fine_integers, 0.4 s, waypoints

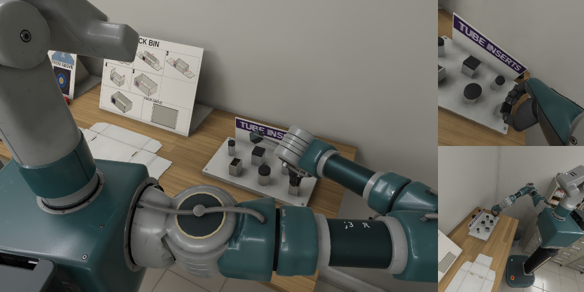R 431 -320 937, 1 1 -100, 93 -37 0, 22, tips 15 26 124, 23 63 125, 6 64 125, -10 42 56, -22 42 51. Base. Camera -167 -248 1567, 73 17 -66, 19 -98 -4
43133,-32017,93730,-25931,-17685,-189,2215,1462,2626,12383,2349,6272,12546,640,6410,12488,-997,4201,5604,-2197,4225,5092,0,0,0

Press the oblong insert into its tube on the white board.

46071,-36535,96403,-25358,-18488,-186,4306,1468,1518,12396,2349,7776,12565,630,7825,12511,-997,4001,6204,-2097,4025,5591,-7,-8,-1
